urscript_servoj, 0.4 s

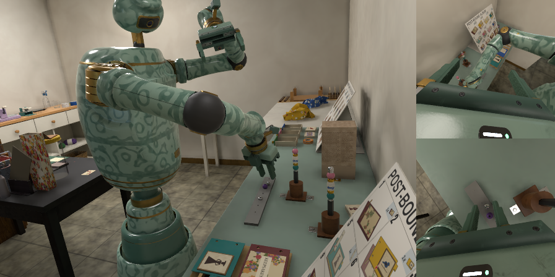R joints 85 27 -106 101 -132 58 11, 474 -28 833, 20 34 -92, 84 -54 -2, 32. L joints 99 23 -54 126 -123 85 -1, 364 -66 1251, 26 -79 -56, -96 -22 -15, 110. Torso joints 318. Base. Camera 483 -941 1232, -21 94 -27, 98 18 -11
servoj([1.4783, 0.4724, -1.8443, 1.7660, -2.3020, 1.0151, 0.1901]) # right
rq_move(182) # right
servoj([1.7248, 0.3990, -0.9401, 2.1932, -2.1470, 1.4845, -0.0095]) # left
rq_move(0) # left
set_torso([0.318])
set_base([0.000, 0.000, 0.0000])

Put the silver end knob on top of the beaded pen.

servoj([1.4523, 0.4498, -1.8580, 1.6820, -2.1974, 0.9372, 0.0000]) # right
rq_move(200) # right
